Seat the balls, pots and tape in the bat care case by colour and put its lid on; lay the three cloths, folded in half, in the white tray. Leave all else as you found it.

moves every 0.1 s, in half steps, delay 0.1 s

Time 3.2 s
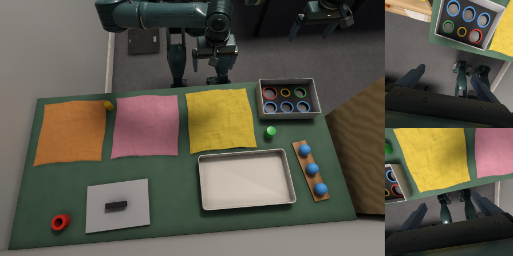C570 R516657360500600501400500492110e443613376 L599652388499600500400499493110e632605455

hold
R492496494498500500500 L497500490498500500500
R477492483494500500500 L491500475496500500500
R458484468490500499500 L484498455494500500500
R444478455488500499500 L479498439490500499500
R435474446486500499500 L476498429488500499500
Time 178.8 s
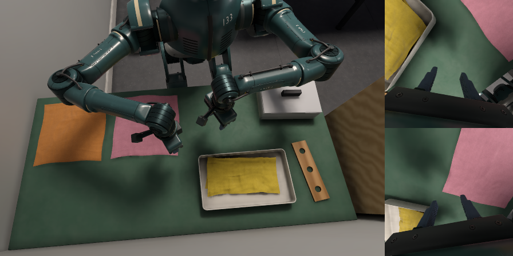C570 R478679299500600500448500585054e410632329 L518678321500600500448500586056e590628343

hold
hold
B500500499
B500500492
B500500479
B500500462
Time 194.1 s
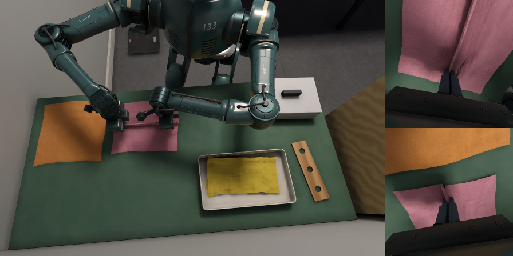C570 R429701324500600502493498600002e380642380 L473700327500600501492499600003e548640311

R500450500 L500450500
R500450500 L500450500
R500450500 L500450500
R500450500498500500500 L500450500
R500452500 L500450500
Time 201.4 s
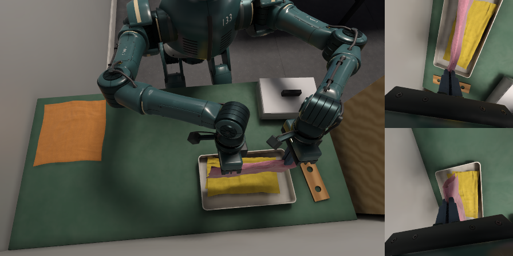C570 R521656269503594466493534594002e452618319 L565656276502595469493531595003e606624354

R505504440490500499500 L508504432486498497500
R503508440490500499500 L506506434486498499500
R505510440490500499500 L508508434488500499500
R505512438490500499500 L506512432490500499500
R505516440492500500500 L506516432490500499500
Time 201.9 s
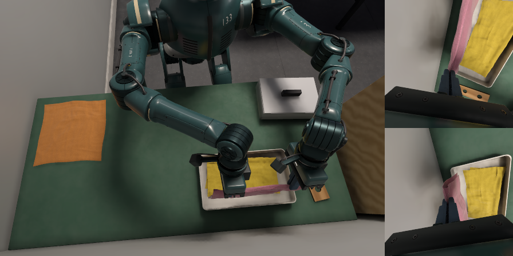C570 R522658254503591458493542591002e458620318 L566658259503591459493541591003e597626348

R502518456494500500500 L505520450
R501520476 L504518472494498498500
R501518490 L503518486
R500516496498500500500 L500518494498500500500
L500512498
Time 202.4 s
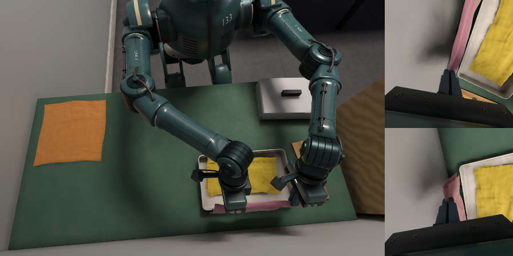C570 R523662246503589455493545589002e463624318 L567663249504589455493545589003e589629344

R498504500
hold
hold
hold
hold
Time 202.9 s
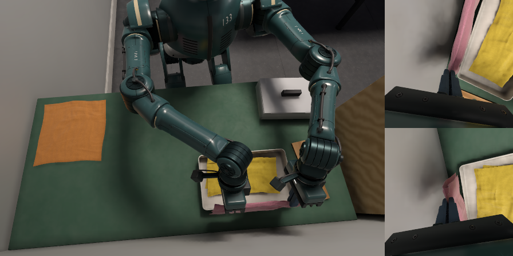C570 R523663246503589455493546589002e463624318 L567663249503589455493545589003e590630344

R500504502 L502506502
R500510506 L502510504
R498518508500502500500 L502518506
R497522510 L499522510
R497522512 L499524512
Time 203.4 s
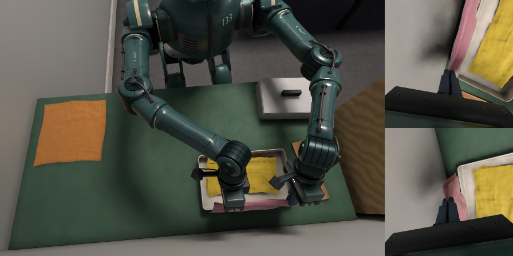C570 R523666247503589455493546589002e462625317 L567666250503589455493545589003e591631344

R497520516 L501522514
R497518518 L499518516
R497518518502500500500 L499518518502498500500
R497518518 L499518520
R497520520 L501520520
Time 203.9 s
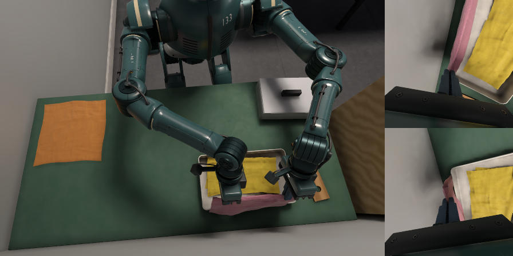C570 R522671251504589455493545589002e457627317 L566671254504589455493545589003e597634346

R497518518e486498499 L501518518e522502509
R497518518 L499518518
R497518518 L499518518
R497520520 L501520520
R499518520502500500500 L501518518502500500500
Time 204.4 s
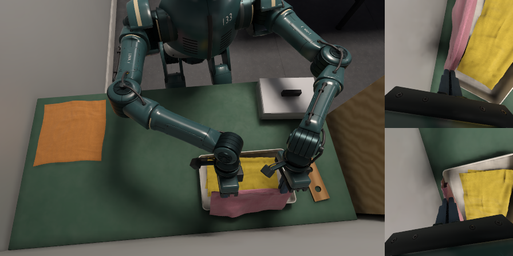C570 R522676256504589455493545589002e454627316 L566676259503589455493545589003e602635349

R499518518 L499518518
R497518518 L499518518
R497518518 L499518518
R497516516 L499516518
R499514514 L501514514
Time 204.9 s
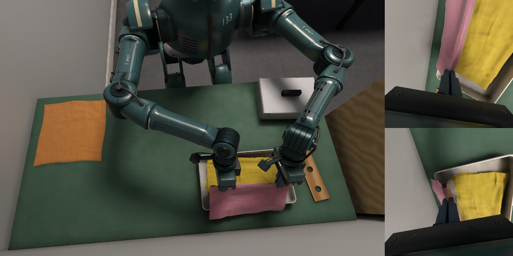C570 R522681261504590456493544589002e451629316 L565681264503590456493544589003e606637351

R499510510 L501510510
R498506508 L500506506
hold
hold
L502500500
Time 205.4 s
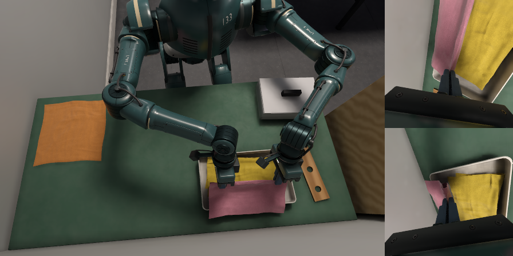C570 R521683263504590456493544589002e449629316 L565682266503590456493544589003e608638352

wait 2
R500502504 L502502506502500498500
R499506510502500500500 L499506512
R497510518 L499510518
R497512524 L499512524
R498514528502500502500 L499514526502500500500
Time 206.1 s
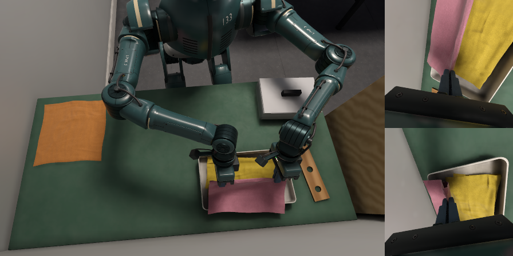C570 R521684265504590457493543590002e449630316 L565684269504590457493543590003e609639353

R499514526 L499514526
R499514526 L499516526
R499516526502500500500 L497516526502500498500e511496511
R499516524504500500500e496502500 L497516524504500498500e510498509
R497518522506500500500 L497516522504500500500e508502506
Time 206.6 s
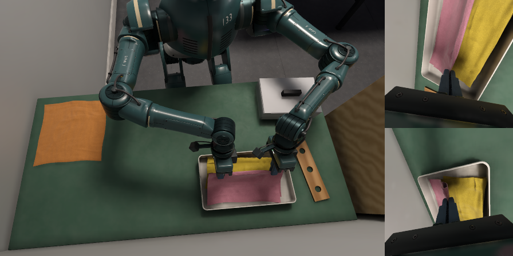C570 R521687272503591458493542590002e447631316 L565688275504591458493542590003e613640355

R499518522 L499518524504500500500
R499524524504500500500 L499522522506500500500
R499516520504500500500 L499516518
R497514516504502500500 L497516518504500500500
R499512512504500502500 L499512512
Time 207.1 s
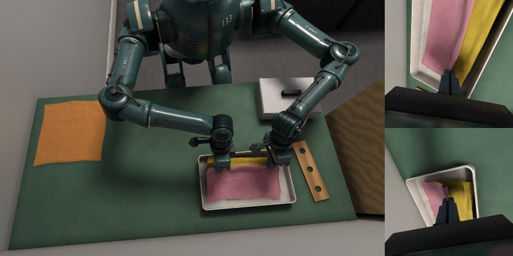C570 R520692278503592461493539592002e446633316 L564692281504592462493539592003e615641357

R500508508 L500508508502502500500
R500504504 L500504504
hold
hold
hold
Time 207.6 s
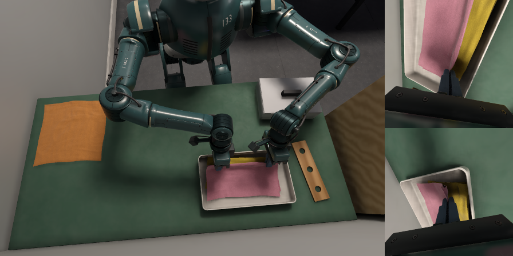C570 R520694280502593463493537593002e446633315 L564694283503593463494537593003e615642358

R500504502 L500504502
R500506504500500500517 L500508504500500500518
R500506504
hold
hold
hold
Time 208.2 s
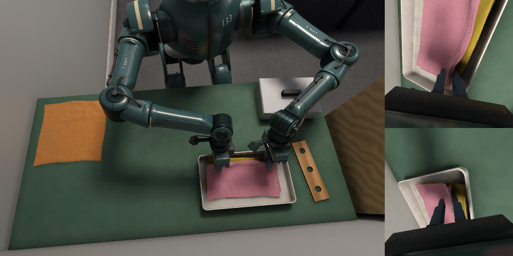C570 R520695280502593463493537593019e446634315 L564695284503593463494537593021e616642358

hold
R500494500 L500494502
R500488502 L500488504
R500478502 L500478506
R500474504500500500531 L500474506500500500530
R500472502 L498470506
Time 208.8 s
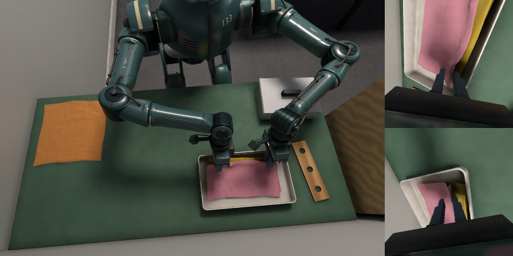C570 R520693281502593463493537593019e445633316 L564693284503593463494537593021e616641358

R500472502502500500500 L500472504502500500500
R498472498508502500500 L500474498508498500500
R498474496514500501500 L500476494516498503500
R496476494518500501500 L498474492520500503500
R496476494518500501500 L500474492518500503500
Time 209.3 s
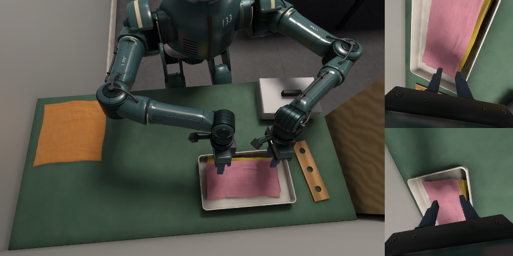C570 R520685280502595468493532594050e446630316 L564686285503595468493532594037e614638357

R498478496516500499500 L502478492516500501500
R500480496514500499500 L502482494514500501500
R498486496510500501500 L500486496510500501500
R498490498506500500500 L500490496506500502500
R500496500504500500500 L500494498
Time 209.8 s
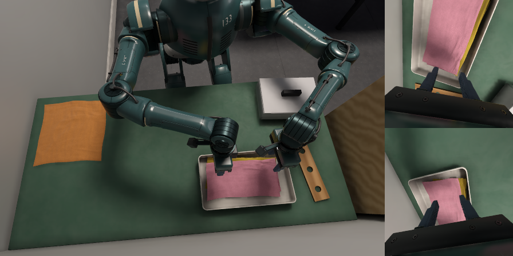C570 R519680279502598481493519598050e448629316 L564680283502598481492519598051e609635353

L500498500502500500500
hold
hold
R490500491500494502504 L486500499500494500505
R477500481502488502500 L470500498502488500500
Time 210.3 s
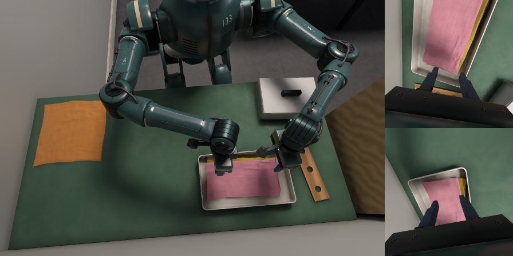C570 R519680279502599483493517598050e448629316 L564679282501599483492517598051e608635352

R462500470504480502500 L450500497504480502500
R454498463506476502500 L438500497506476502500e453492473
R450496457508472502500 L432500496508472502500e445490473
R450498457508472502500 L432498496508472502500e443492475
R450500459506472504500 L432498496506472504500e443498475
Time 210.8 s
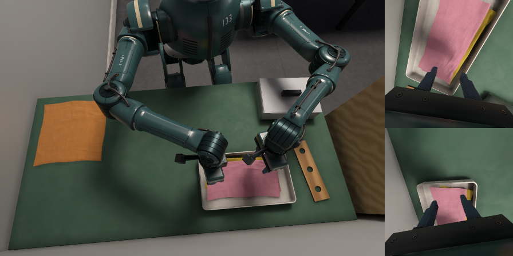C570 R510679271502599487475513596054e444630316 L552679282503599488475513596056e598634347

R450498459506472504500 L432498496506472504500e443498479
R450498459506472504500 L430498498506472502500e437494481
R450500457506472502500 L430498498506474502500
R450498459506472502500 L430498496506474502500
R450498459506472504500 L434500496506472504500
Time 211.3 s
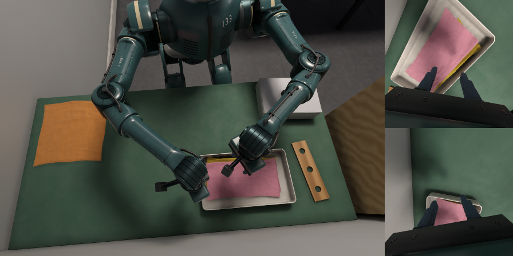C570 R497679261502600494452506587054e442632316 L534679281502600494451506587056e582632341

R456498464506474504500 L440500497506476504500
R464498470504478504500 L450498497506480502500
R475498479502484502500 L462498498504486502500
R481500485502490502500 L474500501502490502500
L488500499
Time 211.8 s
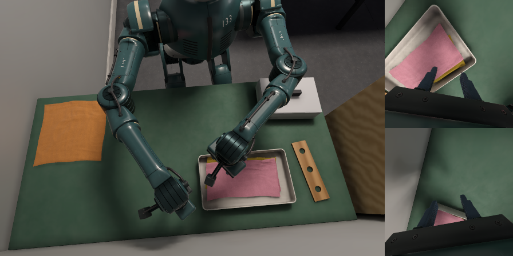C570 R487679253500600499435501576054e446632316 L520679281501600500435501576056e567633339

R498500498 L496500500500498500500
hold
hold
B500500499
B499498493
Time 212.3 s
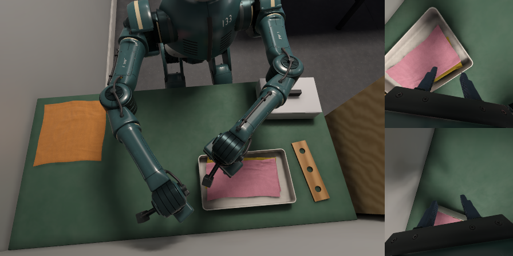C570 R485679251500600500433500574054e447632316 L518679281500600500433500574056e565633339

B497493482
R498500500 B494488469
B492484456
B490481446
L500500500 B488477437
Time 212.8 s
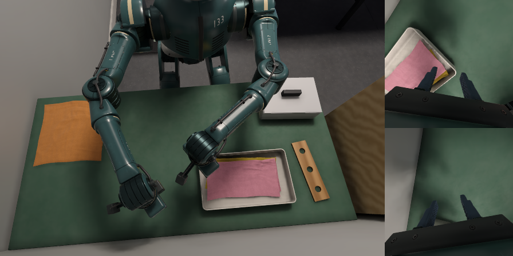C570 R463679256499600500441500581054e434632322 L498679282500600500441500581056e554633335

B486474429
B485473423
B485473421
B485472421
B485473423
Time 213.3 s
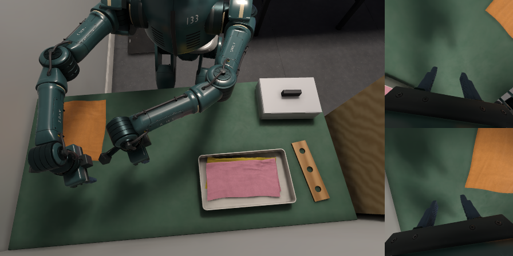C570 R407679278500600500464500593054e399632348 L449679294500600500464500593056e518633331

B486474427
B488477434
B490480443
B491483452
B493487464
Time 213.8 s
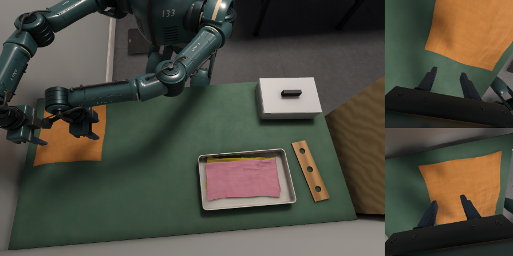C570 R367679307500600500486500599054e371632382 L410679313500600500486500599056e482633335

B496492478
hold
hold
hold
hold
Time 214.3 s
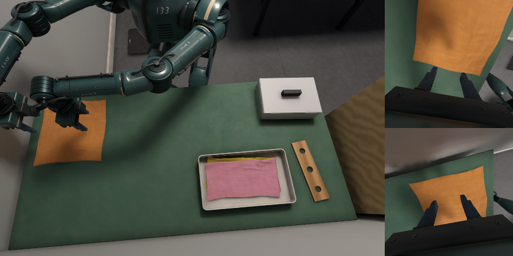C570 R355679319500600500493500600054e365632393 L399679322500600500493500600056e472633338

hold
R500512500 L500512500
R498526498 L498526498
R496542496 L496542498
R496552494 L496552498
R496556494500498500500 L496556498
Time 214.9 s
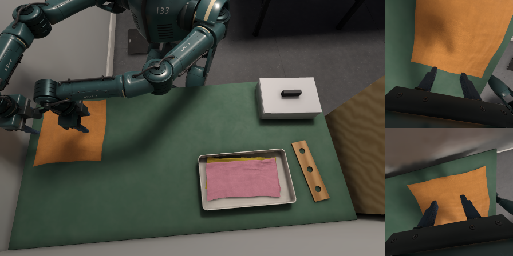C570 R355683318499600500493500600054e365634393 L399683322500600500493500600056e472636338

R496558496 L496558496502498500500
R496550496 L496550498
R496544496502500498500 L498542498
R498530496 L498530498
R498522498 L498522498
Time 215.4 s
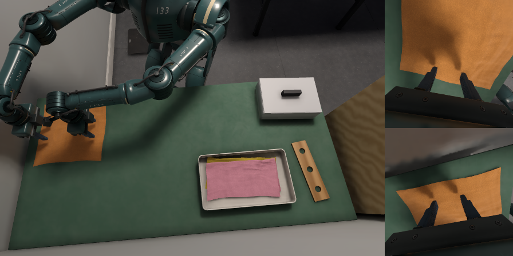C570 R354697317500600501493499600054e366641391 L398697321500600501492499600056e472643338

hold
L500504500
hold
R500500500
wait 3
R502500500 L502498498
hold
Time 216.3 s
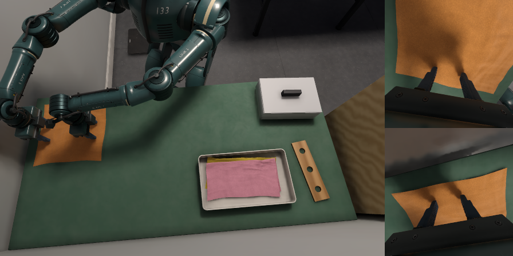C570 R354700317500600501492499600054e366643391 L398700321500600501492499600056e471645338

hold
hold
R500502500 L500502502
R500506500 L500506502
R500508500 L500508500
R500508498 L500510500
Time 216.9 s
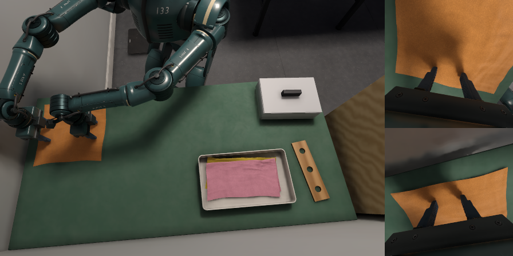C570 R354700317500600501492499600054e366643391 L398700321500600501492499600056e472645338

R500506498 L500508500
R500508500 L500508500
R500508500 L500508500
R500508500 L500510500
R500508500
